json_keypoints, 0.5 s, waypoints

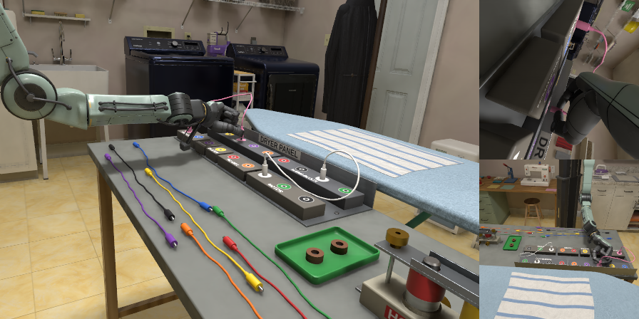R 629 -469 59, 42 -84 -35, 90 42 6, 0, tips 22 40 129, 25 65 131, 8 55 75, -13 52 67. Base. Camera -463 -716 329, 93 22 -31, 25 -97 6
{"arm": {"points": [579.4, -367.7, 100.9, 620.1, -472.9, 58.7, 638.5, -464.3, 60.0], "thumb": [22.3, 40.2, 128.5], "index": [24.7, 64.8, 131.4], "middle": [8.5, 54.5, 75.5], "ring": [-13.5, 52.3, 67.3]}, "base": [0.0, 0.0, 0.000]}

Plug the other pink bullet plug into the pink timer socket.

{"arm": {"points": [579.4, -367.8, 97.2, 620.2, -472.8, 54.6, 638.3, -464.3, 55.8], "thumb": [25.7, 56.3, 120.9], "index": [28.1, 48.9, 121.4], "middle": [8.5, 54.1, 75.2], "ring": [-13.5, 51.9, 66.6]}}
